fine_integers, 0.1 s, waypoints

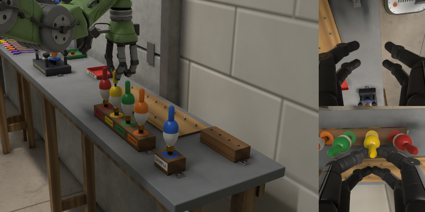R 451 23 151, 0 0 -100, 0 100 0, 9, tips 18 -11 146, 18 14 146, -18 5 144, -18 -7 144. L 395 238 178, 0 0 -100, -99 13 0, 42, tips 19 29 147, 18 -29 147, -18 -29 146, -18 29 147. Base. Camera -74 -1001 500, 50 79 -36, 85 -53 2
45107,2269,15073,-7,31411,46,888,1826,-1104,14634,1842,1384,14613,-1842,549,14367,-1842,-672,14352,39466,23843,17777,-20669,23632,-13,4182,1860,2884,14655,1842,-2898,14684,-1842,-2872,14643,-1842,2872,14662,0,0,0

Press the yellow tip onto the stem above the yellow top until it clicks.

45065,2241,14932,-30,31434,30,0,1826,-175,14255,1842,79,14117,-1842,-53,14112,-1842,-157,14123,39402,23832,17798,-20499,23741,7,4174,1860,2957,14649,1842,-2910,14677,-1842,-2722,14628,-1842,2857,14665,-17,-44,-1
